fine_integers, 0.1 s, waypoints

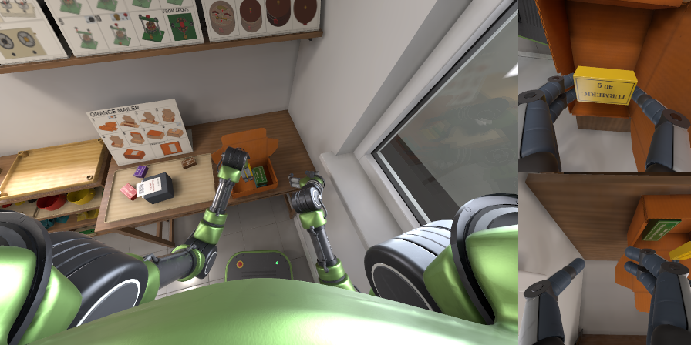R 465 -198 993, 70 13 -70, -26 96 -8, 55, tips 0 -37 145, 12 35 146, -12 35 147. L 529 42 938, 4 -20 -98, 98 22 0, 69, tips 0 43 145, 12 -43 147, -12 -43 147. Base. Head -2 60. Camera 99 -2 1665, 50 -2 -87, -3 -100 0
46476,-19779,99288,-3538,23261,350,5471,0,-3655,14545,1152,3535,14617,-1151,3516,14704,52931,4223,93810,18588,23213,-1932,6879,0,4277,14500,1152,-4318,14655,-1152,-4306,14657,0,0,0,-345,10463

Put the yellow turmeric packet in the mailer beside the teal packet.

46544,-19781,99255,-3553,23319,362,5358,0,-3680,14548,1151,3510,14629,-1151,3651,14657,52947,4171,90814,18419,23291,-1990,5491,0,1761,14091,1152,-2029,14256,-1152,-2018,14353,-32,0,1,-375,10435
